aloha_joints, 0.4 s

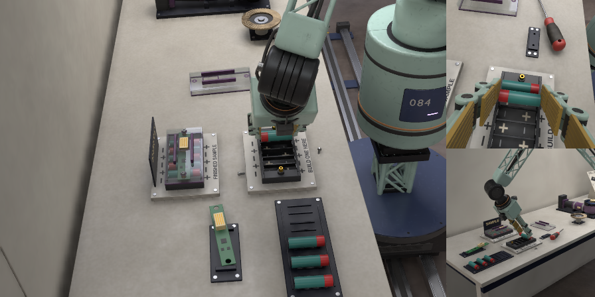R joints 37 37 106 -22 67 -23, 435 -451 79, -57 0 -83, 0 100 0, 69. Torso joints 39. Camera 1418 -556 933, -74 -1 -68, 4 100 -6
[0.649, 0.650, 1.847, -0.379, 1.172, -0.405, 0.39, 0.039]

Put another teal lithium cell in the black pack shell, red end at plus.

[0.651, 0.665, 1.857, -0.380, 1.142, -0.399, 0.34, 0.039]
